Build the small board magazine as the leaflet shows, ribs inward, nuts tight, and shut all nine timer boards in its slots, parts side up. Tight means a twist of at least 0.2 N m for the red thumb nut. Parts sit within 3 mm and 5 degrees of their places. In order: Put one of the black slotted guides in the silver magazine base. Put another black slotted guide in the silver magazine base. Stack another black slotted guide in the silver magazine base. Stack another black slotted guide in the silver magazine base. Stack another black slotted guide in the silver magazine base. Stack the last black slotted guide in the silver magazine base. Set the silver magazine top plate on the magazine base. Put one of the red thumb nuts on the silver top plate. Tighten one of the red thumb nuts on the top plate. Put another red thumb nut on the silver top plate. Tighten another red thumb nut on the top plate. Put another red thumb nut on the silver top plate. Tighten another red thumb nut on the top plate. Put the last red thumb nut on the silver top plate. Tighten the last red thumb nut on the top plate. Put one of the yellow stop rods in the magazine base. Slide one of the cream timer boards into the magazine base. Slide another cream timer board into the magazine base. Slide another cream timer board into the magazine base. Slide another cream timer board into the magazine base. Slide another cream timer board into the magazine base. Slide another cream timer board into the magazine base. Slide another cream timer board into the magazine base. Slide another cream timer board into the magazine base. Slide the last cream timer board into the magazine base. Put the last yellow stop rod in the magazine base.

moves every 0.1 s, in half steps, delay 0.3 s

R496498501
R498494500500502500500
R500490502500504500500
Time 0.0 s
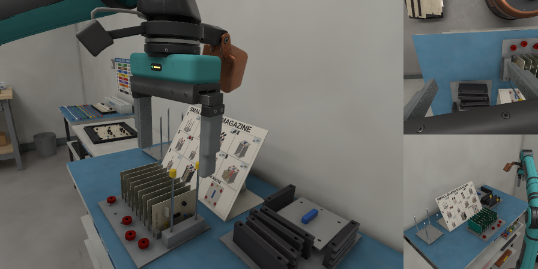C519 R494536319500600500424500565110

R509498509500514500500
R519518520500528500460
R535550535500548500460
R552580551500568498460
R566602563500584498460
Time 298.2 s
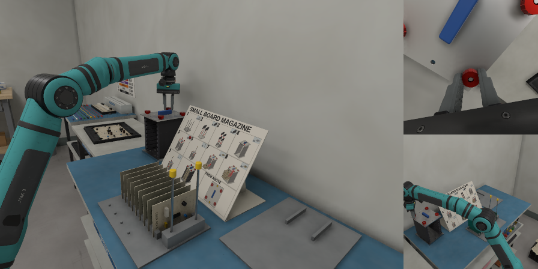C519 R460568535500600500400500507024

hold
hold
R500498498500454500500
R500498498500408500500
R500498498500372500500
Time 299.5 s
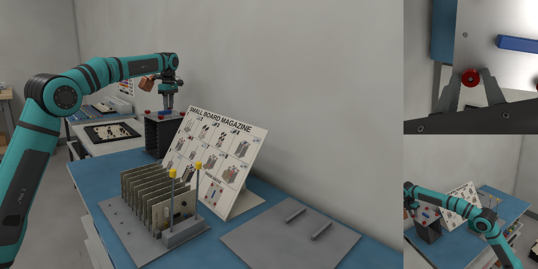C519 R460568535500600500476500403034

R500498498500362500500
R500498498500402500500
R500498498500446500479
hold
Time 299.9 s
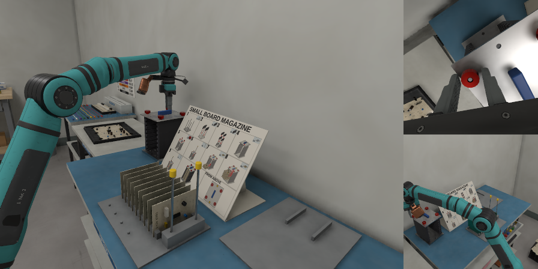C519 R460568535500600500556500417034

hold
hold
R499496496500508500500
R499496496500542500500
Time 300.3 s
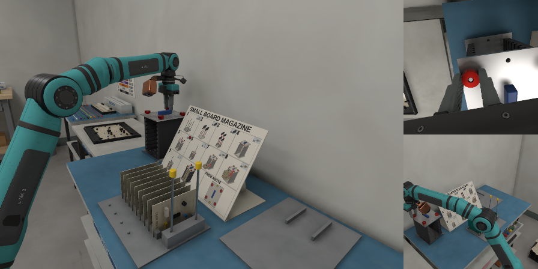C519 R460568535500600500574500432025

R499496496500580500500
R500498498500608500500
R500498498500620500500
R500498498500624500500
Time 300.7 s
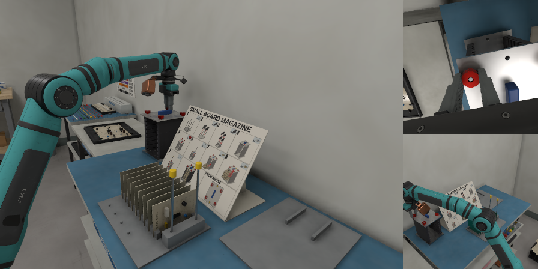C519 R459568535500600500559500419024

R500498498500626500500
R499498496500626500500
R499498496500626500500
R501498496500626500500
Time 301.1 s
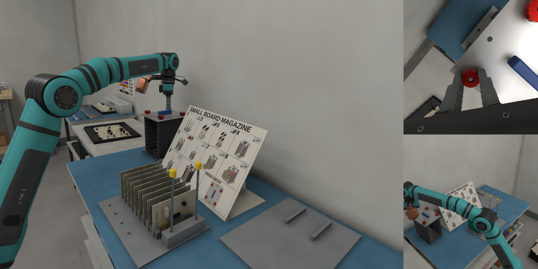C519 R459568535500600500493500400024

R499498496500620500500
R499498496500586500500
R499498496500546500514
R499498496500518500510
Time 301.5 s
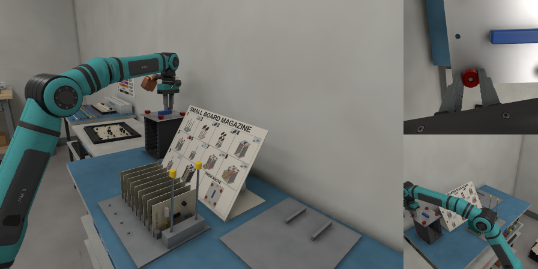C519 R459568535500600500429500430024

hold
hold
hold
hold
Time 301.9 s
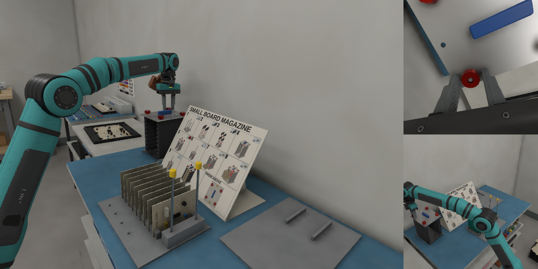C519 R459568535500600500416500446034

R500496498500462500500
R500496498500424500500
R500496498500394500500
R500496498500386500500
R500498498500384500500
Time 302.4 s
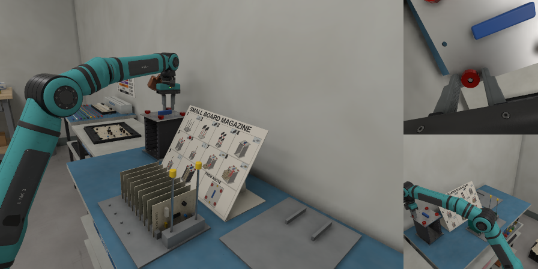C519 R459568535500600500426500433034

R500498498500384500500
R502498498500382500500
R501496496500388500500
R499496496500420500500
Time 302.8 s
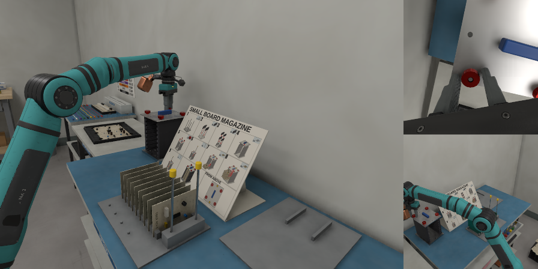C519 R459568535500600500483500401034

R499496496500456500479
R500498498
R500498498
hold
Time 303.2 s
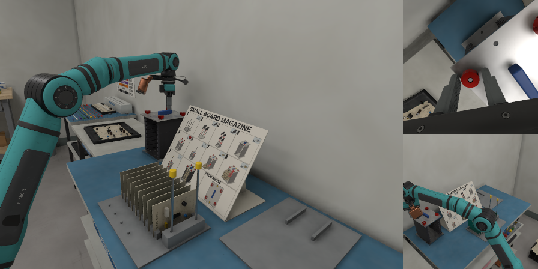C519 R460568535500600500534500406034

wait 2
R500498498500536500500
R500498498500570500500
R500498498500596500500
R499498496500604500500
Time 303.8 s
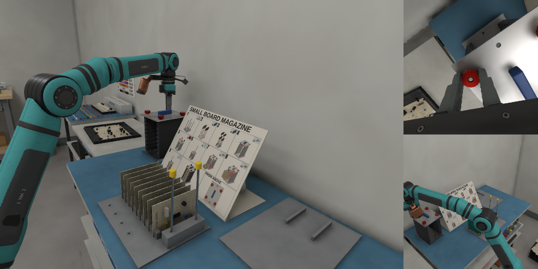C519 R459568535500600500535500406025

R499498496500606500500
R499498496500604500500
R499498496500598500500
R499498496500588500500
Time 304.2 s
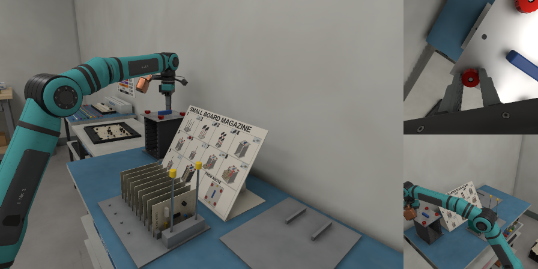C519 R459568535500600500483500402025

R499498496500582500500
R499498496500576500500
R499498496500556500500
hold
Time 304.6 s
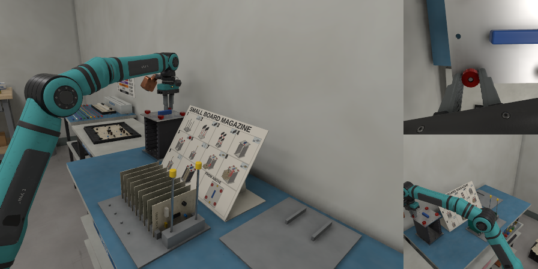C519 R459568535500600500434500425025

hold
hold
hold
hold
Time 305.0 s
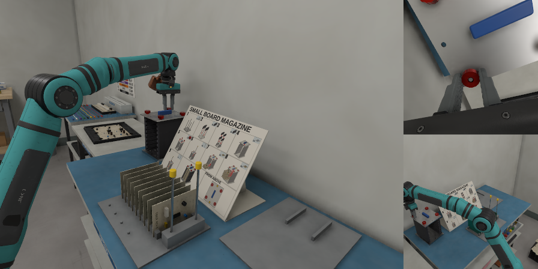C519 R460568535500600500415500447026

R499498496500524502500
R499498496500542502500
R499498496500542500500
hold
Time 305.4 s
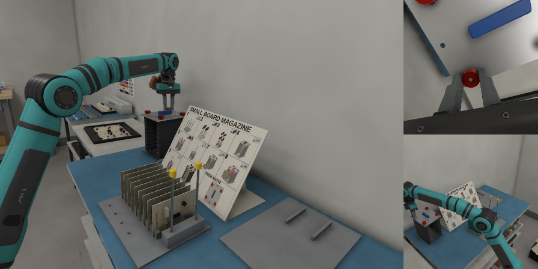C519 R460568535500600500413500450026

hold
hold
R500496498
hold
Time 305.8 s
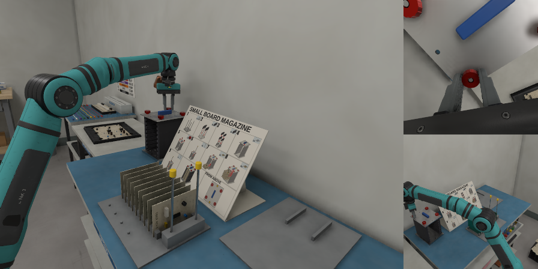C519 R460568535500600500406500467025

hold
R500496498500522500500
R500496498500542500500
R500496498500542500500
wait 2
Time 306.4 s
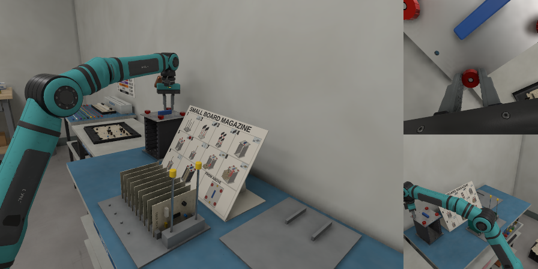C519 R459568535500600499403500477025

hold
hold
R499498496502502500515
R499498496502502500511
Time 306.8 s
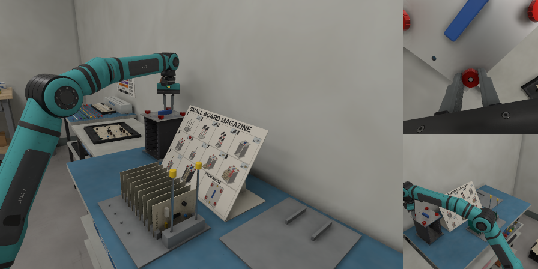C519 R459568535500600499401500486024

hold
hold
hold
R500496498
hold
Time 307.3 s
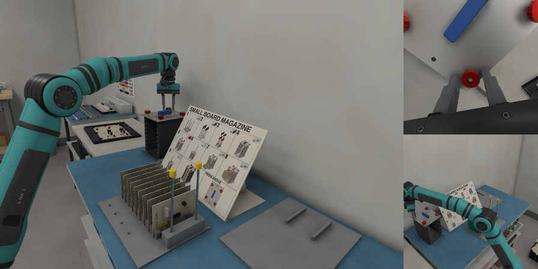C519 R459568535500600500401500487035

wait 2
R500484498
R499470496
R501456492
R501454482500498500500
R504464457498496498500
R506478426497492496500
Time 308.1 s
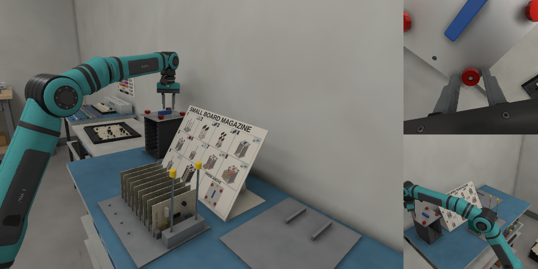C519 R459566535500600500401500487035

R508488390495486497500
R512490361495482495500
R516492342493480495500
R515494336493480493500
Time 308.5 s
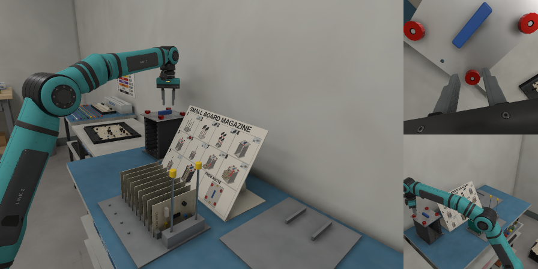C519 R460561528501600499401501484035

R515494334493480493500
R515494334493480493500
R517494334491480493500
R517494334491480493500
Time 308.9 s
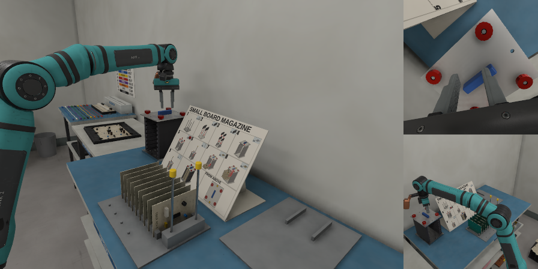C519 R463560503505600496404504473035

R519496334491480495500
R521494333491480495500
R523496333491480495500
R523496335489480495500
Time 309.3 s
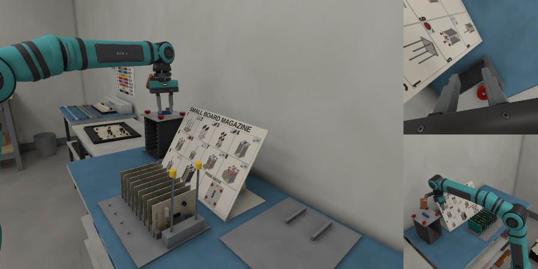C519 R466560476509599493408506462035

R525496335489480493500
R525496337489480493500
R527496335489480495500
R529496336489480495500
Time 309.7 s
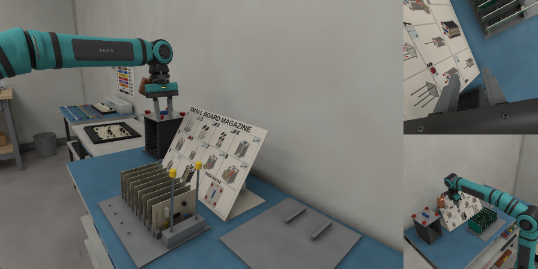C519 R470559448513599489413506451035

R531496336489480495500
R533496336489480495500
R533496336489480495500
R533498338487482496500
